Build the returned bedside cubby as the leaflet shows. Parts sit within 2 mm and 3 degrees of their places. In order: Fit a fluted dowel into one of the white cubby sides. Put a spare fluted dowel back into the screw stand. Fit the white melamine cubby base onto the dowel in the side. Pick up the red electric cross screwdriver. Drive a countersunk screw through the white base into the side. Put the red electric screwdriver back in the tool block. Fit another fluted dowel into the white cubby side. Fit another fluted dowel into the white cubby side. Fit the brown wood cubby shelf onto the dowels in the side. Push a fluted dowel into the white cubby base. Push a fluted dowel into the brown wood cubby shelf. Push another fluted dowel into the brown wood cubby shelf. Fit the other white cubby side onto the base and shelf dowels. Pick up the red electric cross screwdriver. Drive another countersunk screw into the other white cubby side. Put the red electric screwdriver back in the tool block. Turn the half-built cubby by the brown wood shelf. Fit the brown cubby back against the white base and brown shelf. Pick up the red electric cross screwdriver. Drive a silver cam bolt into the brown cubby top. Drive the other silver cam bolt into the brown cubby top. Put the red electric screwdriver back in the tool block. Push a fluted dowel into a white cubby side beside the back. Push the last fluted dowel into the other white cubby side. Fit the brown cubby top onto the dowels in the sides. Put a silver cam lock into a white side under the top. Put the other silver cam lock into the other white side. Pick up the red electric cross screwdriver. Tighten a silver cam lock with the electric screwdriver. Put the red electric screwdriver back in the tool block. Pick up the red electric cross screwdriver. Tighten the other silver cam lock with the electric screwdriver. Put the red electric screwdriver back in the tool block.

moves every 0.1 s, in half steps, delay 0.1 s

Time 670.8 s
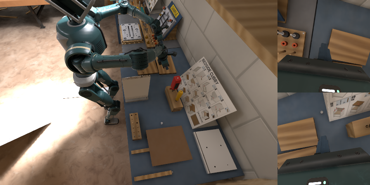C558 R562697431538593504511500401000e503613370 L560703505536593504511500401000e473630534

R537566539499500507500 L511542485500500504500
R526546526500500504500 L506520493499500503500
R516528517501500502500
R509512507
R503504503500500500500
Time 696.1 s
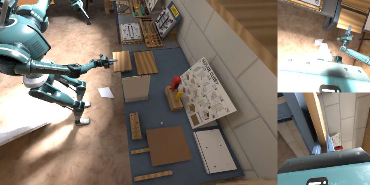C558 R454709469599501515501400498016e391667398 L397642520535594503516498401000e323614564

R496478500
R497490499
hold
hold
hold
R498490501
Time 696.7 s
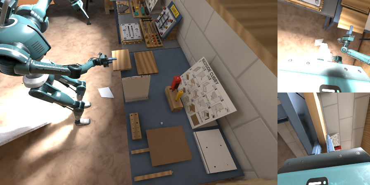C558 R453707469599500515500400498016e392666397 L397642520535594503516498401000e323614564

R498480501
R500458500
R500436500
R502414499e530454479
R502398499e533444480
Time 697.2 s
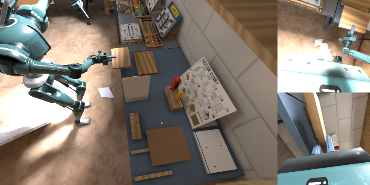C558 R453694469599500516501400498016e397659393 L397642520535594503516498401000e323614564

R500388500500502496500e529442480
R500386500e525444481
R500388500e522444485
R501386502e519442484
R501386502e516442487
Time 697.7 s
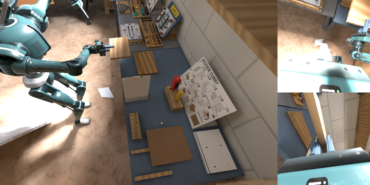C558 R453667469599500515500400498016e404644388 L397642520535594503516498401000e323614564

R500388500e513444489
R500396500e509450490
R500406500e507450495
R500430500e504466499
R500452500e502476499
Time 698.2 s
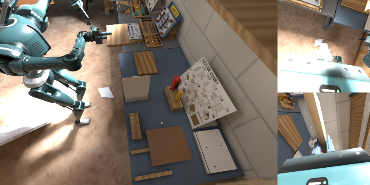C558 R453639469599500515500400498016e406631386 L397642520535594503516498401000e323614564

R500476500e501486502
R500490500e500496500
hold
hold
B500500501
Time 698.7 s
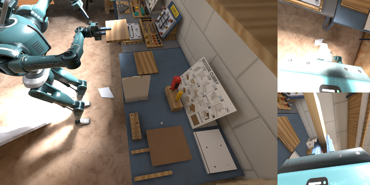C558 R453636469599499516500400498016e406629386 L397642520535594503516498401000e323614564

B498500510
B493500527
B489500544
B486500556
B485500560
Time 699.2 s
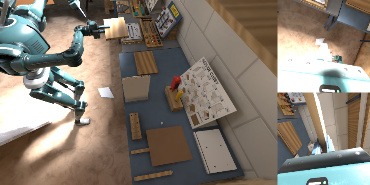C558 R443636485596499527500400498016e407629397 L382642529534594508528498404000e303614564

B485501557
B488501546
B492500530
B497500512
hold
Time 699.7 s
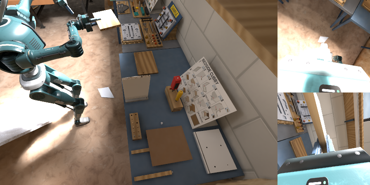C558 R428636503591499541500400498016e405629411 L361642538533593512541497409000e278614561

hold
hold
hold
hold
hold
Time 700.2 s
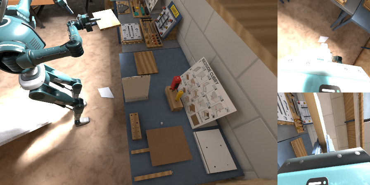C558 R429636503591499540500400498016e405629410 L362642538533594512541498409000e278614561

R500502494 L502502495497500499540
R499506486501496497500 L504504488492500497540
R499516466499492498500 L512508471483498490540
R498526447499488498500 L521512455472496483538
R499536427499482498500 L529518439460496480500
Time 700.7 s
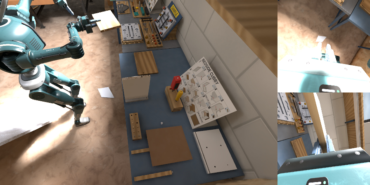C558 R429640496589499546500400499016e408631402 L365644532540592501542483411030e277616561

R498544415499480498500 L535520430454496475500
R500548408500478500500e510510380 L534520424450496472500
R497550406500478500500e501506373 L534518424448496471500
R496548405499478498500e489506369 L536516423448496471500
R499550406499478498500 L537516425448496471500
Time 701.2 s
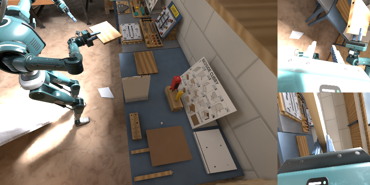C558 R428651474578499562500400499016e410633368 L373649514559574468536441428050e272621561

R499550406500478500500 L535516426448496471500
R497548406500480500500 L534516428450496471500
R496546409499480498500 L534516428450496471500
R497542417501482497500 L534514428450496472500e548514507
R497528443502488499500 L528510441459498478500
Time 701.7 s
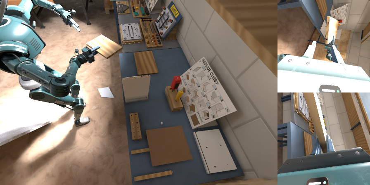C558 R428665449563500577499400500016e397635335 L383654494575535444518407466050e278626562

R498516468500494500500e485500478 L522508459470498484500e557486503
R499508481499496498500e487496484 L520510468475496486500e557488503
R500504483501496497500 L525506466478496487500
R502502488 L537508453478498489500
R500498496 L549504446483498490500
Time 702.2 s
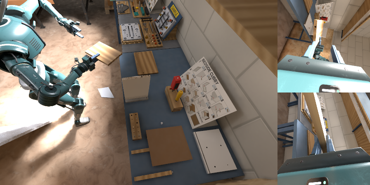C558 R427669441558500581499400501016e392635329 L392656481580505440503400495050e296627562

L555504448491498493500
L550502458
L536500471e554494485
L521500483e534492489
Le513498495
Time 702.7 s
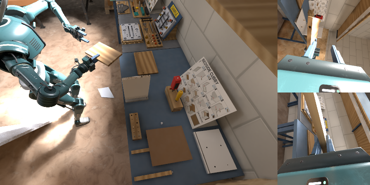C558 R427669441559500581499400501016e392635329 L403656471580500440500400500050e315628558

L502498499
L500498500498500501500
hold
hold
hold
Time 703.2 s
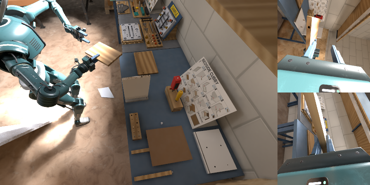C558 R428669441559500581499400501016e392635329 L403656470580500440500400500050e315628558

hold
hold
R500496500
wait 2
L499506498
L502516495
L507534491
L509550486497500499500
L510556483e530534484
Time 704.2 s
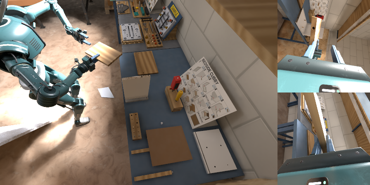C558 R428669441559500581499400501016e392635329 L405663469580499440500400501050e318633556

L512552482497500499500
L520536479
L527520476
L536506473
L543500468
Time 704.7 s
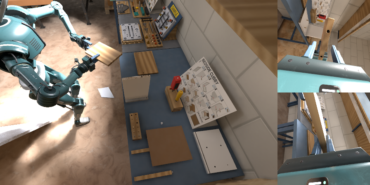C558 R428669441559500581499400501016e392635329 L411671462580498440499400502050e327639550

L546498464
L544498465
R498496501 L541498469
L536498473500500500460e536496471
L527498481500500500460
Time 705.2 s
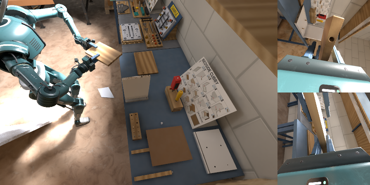C558 R427669441559500581499400501016e392635329 L424671453580498440499400502042e339640542

L515500490500500500460
L505500496500500500462
hold
hold
R500494500504500499500
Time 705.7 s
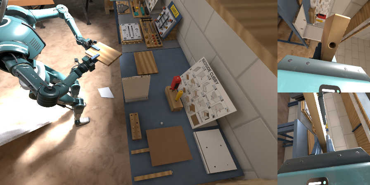C558 R427669441559500581499400501016e392635329 L425671452580498440499400503016e340640540

hold
R500496500502500499526
R495496493
R487500484
R473502464
R459502445
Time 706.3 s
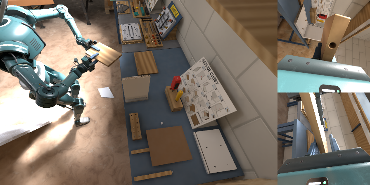C558 R426668439559499581498400500042e389634325 L425672452580499440500400502016e340640540

R455502440501500502500
R460502449
R474502467
R488500485
hold
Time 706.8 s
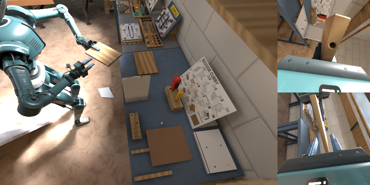C558 R417668426559500581499400500042e377632316 L425671452580499440500400502016e340640540

hold
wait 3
L499494498
hold
hold
hold
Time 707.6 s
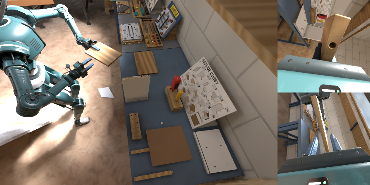C558 R417668426559500581499400500042e377632316 L425671452580499440500400502016e341639540

L500492500
L500480500
L500458500
L498434501
L497408499497500497500
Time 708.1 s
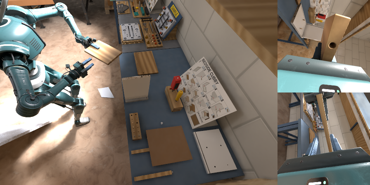C558 R417668426559500581499400500042e377632316 L425661452580499440500400502016e340634542

L499396498
R499500498 L499396498
L499404498
L500426500
L500450500
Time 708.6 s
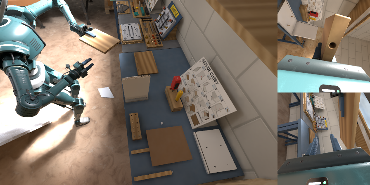C558 R416668426559499581499400500042e377632316 L425638452580499440500400502016e338615543

L500474500
hold
hold
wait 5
B501499499
B504496498
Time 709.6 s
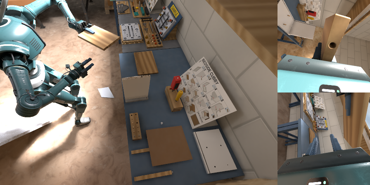C558 R417668425559500581499400500042e377632316 L425635452580498440500400503016e338613543

B507492496
L502500499 B511487493
B515483490
B519479488
B522475487
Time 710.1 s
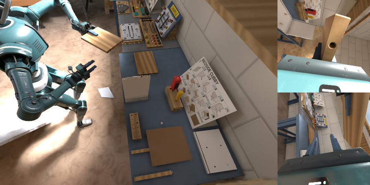C558 R427668416562500579499400500042e383632309 L436636443578498437500400503016e351613537

B524472485
B527469483
B529467482
B530464481
B532463480
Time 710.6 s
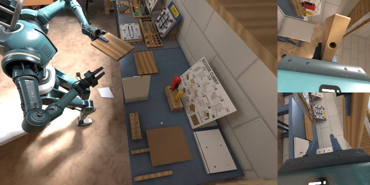C558 R447669397567500575499400500042e395632294 L458636423573498432500400503016e378613524

B533462479
B533461479
B533461479
B532462480
B531464480
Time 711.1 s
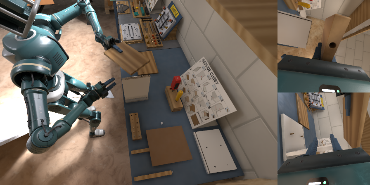C558 R467669375572500570499400500042e409632274 L480636400568498427500400502016e410613505

B530465481
B529467482
B527469484
B524473485
B521476487
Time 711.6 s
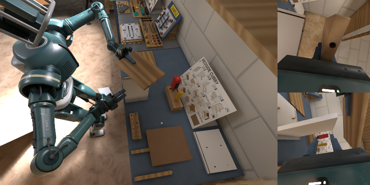C558 R485669353576500564499400500042e419632257 L500636376563499422501400502016e435613487

B518480489
B514483491
B511488493
B507492495
hold
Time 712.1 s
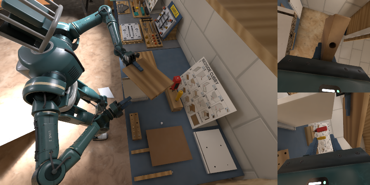C558 R491669344578500562499400500042e424632249 L507636367561499421501400502016e447613478

hold
hold
hold
hold
hold
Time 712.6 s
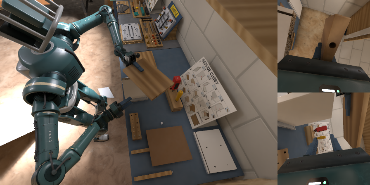C558 R491669344578500562499400500042e424632249 L506636367561498421501400502016e447613478

hold
L496496506500500500500
L492490512504500500500
L482478526515502505500
L474468543523502508500
L465458559528502510500
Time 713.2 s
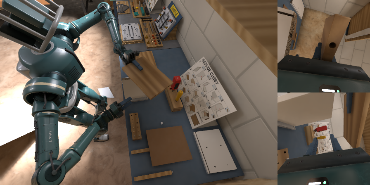C558 R491669344578500562499400500042e424632249 L504633371560508420504400493016e441601481

L458454566533502513500
L455448572538502515500
L452448575538504515500
L453446577538504515500
L453446581539502517500
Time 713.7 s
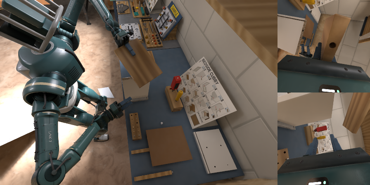C558 R491669344578499562499400500042e424632249 L491620392552547429519412455016e411570482

L462450571541504516500e421458486
L471460557541506516500e462482491
L489476537542510518500e507492484
L506490515540512520500e544496470
L518498497539514521500e571498457
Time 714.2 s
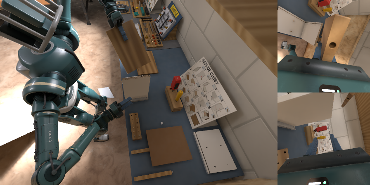C558 R491669344578500562499400500042e424632249 L484611405538577449527438426016e404563476

L523504489539516521500e584502447
L525506486539518521500e588508439
L525504486539518521500e587516433
L524506484536518520500e577516424
L522510485533516519500
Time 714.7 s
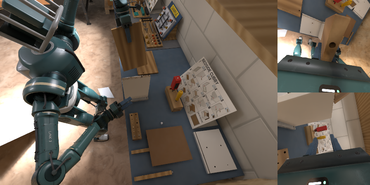C558 R491669344578500562499400500042e424632249 L490613403513597479523476406016e426565459

L517528489530514516500
L512550493522510511500
L507576497511504506500
L504594500505502502500e523520499
L503604501e521520504
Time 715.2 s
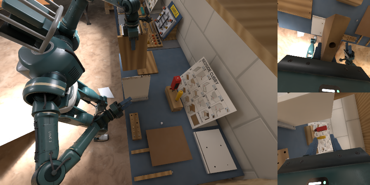C558 R491669344578500562499400500042e424632249 L494630400500600499515499401016e436570449

L500606500e524524506
L498604501e527528504
L498600501e534540510
L498590501e537544511
L500580500
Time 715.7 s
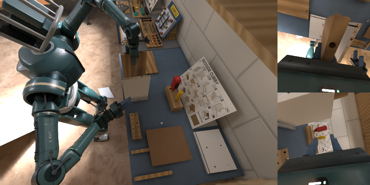C558 R491668344578500562499400500042e424632249 L494656400500600499515499401016e443579452

L500560500
L497542499501500502500
L500522500
L500510500
L500502500
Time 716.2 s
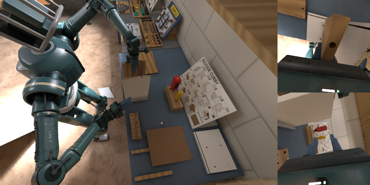C558 R491669344578500562499400500042e424632249 L494669400499600499515499401016e447584452

Le503508503
hold
hold
hold
L496496501
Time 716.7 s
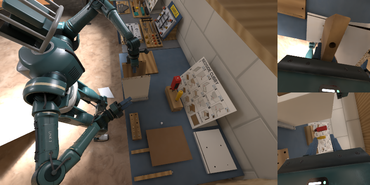C558 R491668344578500562499400500042e423632248 L494669400499600499515499401016e447585453

L493496505502498499500
L490496506
L488496507
L491496506501500502500
L495496504
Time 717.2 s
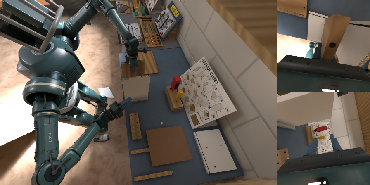C558 R491668344578500562499400500042e423632248 L492669402499600500516500401016e446584454

hold
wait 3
L498498501
L496502501
L496504501
L498506501503500501500
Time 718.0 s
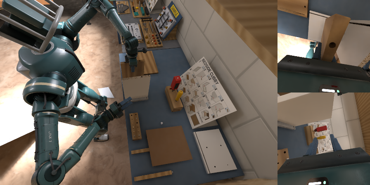C558 R491669344578500562499400500042e424632248 L491670402499600500516500401016e446584454

L498506501
L500504500
L500502500
hold
hold
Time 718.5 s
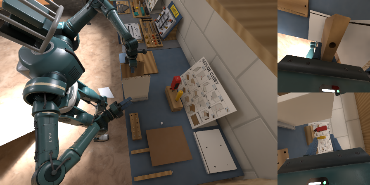C558 R491669344578500562499400500042e424632248 L491671402498600501516502401016e447585454

hold
hold
hold
L497496499
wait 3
L502498499
hold
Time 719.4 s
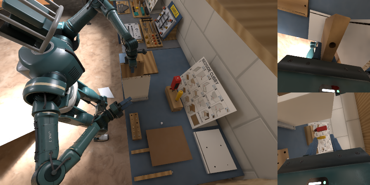C558 R491669344578500562499400500042e424632248 L491671402498600501516502401016e447585454

hold
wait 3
L500500500
L500504500
L500510500
L500514500
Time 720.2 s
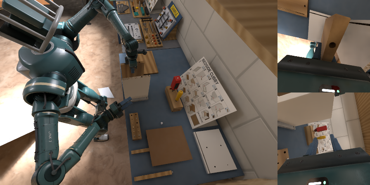C558 R491668344578500562499400500042e424632248 L491672402498600501516502401016e447585453

Le508516510
L498514501
hold
hold
hold
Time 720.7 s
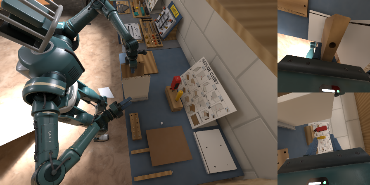C558 R491669344578500562499400500042e424632249 L491672402498600501516502401016e448587455

L498512501
L498506501
L498496501
L498486501
L498478501
L498478501
L500486500
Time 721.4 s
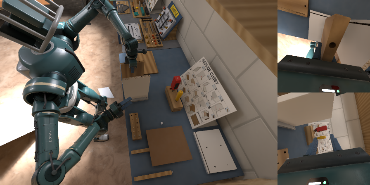C558 R491668344578500562499400500042e424632249 L491670402498600501516501401016e447586455

hold
L500496500
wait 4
L500498500
L502502499
L502504499497500499500
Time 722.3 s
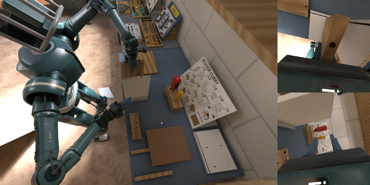C558 R491668344578500562499400500042e424632249 L491669402498600501516501401016e447586455

L502506499
L500506500
L500504500
L500502500
hold
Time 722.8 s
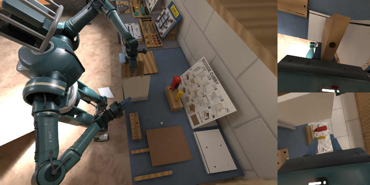C558 R491669344578500562499400500042e424632249 L491671402499600500516500401016e447587456

hold
hold
hold
hold
hold
L498498501
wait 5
L503496501
hold
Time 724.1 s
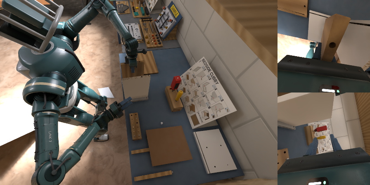C558 R491669344578500562499400500042e424632249 L491671403499600500516500401016e447587456

L500498500
hold
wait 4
L497496499
hold
hold
